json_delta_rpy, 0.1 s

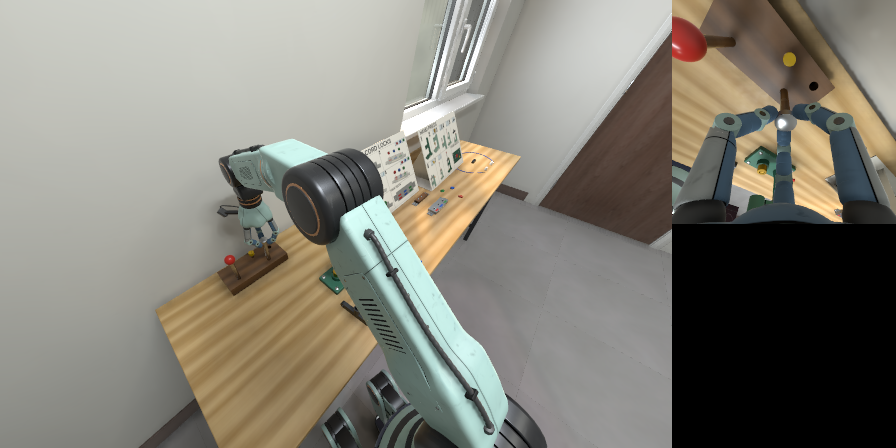R 584 66 124, 0 0 -100, 42 -91 0, 21, tips 0 -17 147, 17 10 147, -16 9 147. Base. Head -35 42. Camera 52 162 640, 60 -43 -67, -58 -82 0

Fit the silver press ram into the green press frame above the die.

{"arm": {"position": {"x": 0.2, "y": 0.1, "z": 1.5}, "grip": 0.04, "thumb": {"thumb_x": 0.0, "thumb_y": 1.9, "thumb_z": -1.5}, "index": {"index_x": -2.5, "index_y": -1.3, "index_z": -1.8}, "middle": {"middle_x": 2.4, "middle_y": -1.4, "middle_z": -2.0}}}
